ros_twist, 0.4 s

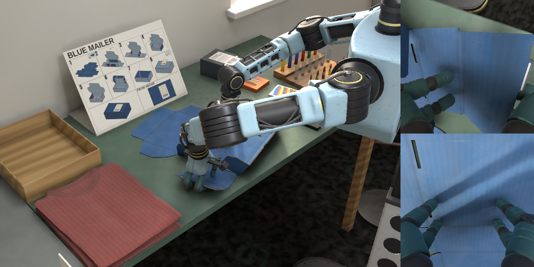R 494 -51 816, 1 0 -100, -2 100 0, 86, tips 19 -52 131, 19 51 131, -19 50 131, -19 -50 131. L 446 198 810, 0 -21 -98, -1 98 -21, 34, tips 19 25 110, 19 -25 109, -19 -25 109, -19 25 109. Base. Camera -128 1197 1807, 41 -70 -58, -86 -51 0

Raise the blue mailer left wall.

right_twist: {linear: {x: 0.000, y: 0.000, z: 0.000}, angular: {x: 0.00, y: 0.00, z: 0.00}}
right_gripper: {position: 0.085}
right_thumb: {thumb_x: 0.000, thumb_y: 0.000, thumb_z: 0.000}
right_index: {index_x: 0.000, index_y: 0.000, index_z: 0.000}
right_middle: {middle_x: 0.000, middle_y: 0.000, middle_z: 0.000}
right_ring: {ring_x: 0.000, ring_y: 0.000, ring_z: 0.000}
left_twist: {linear: {x: 0.002, y: -0.074, z: 0.109}, angular: {x: 0.00, y: 0.00, z: 0.00}}
left_gripper: {position: 0.034}
left_thumb: {thumb_x: 0.000, thumb_y: 0.000, thumb_z: 0.000}
left_index: {index_x: 0.000, index_y: 0.000, index_z: 0.000}
left_middle: {middle_x: 0.000, middle_y: 0.000, middle_z: 0.000}
left_ring: {ring_x: 0.000, ring_y: 0.000, ring_z: 0.000}
cmd_vel: {linear: {x: 0.000, y: 0.000}, angular: {z: 0.000}}
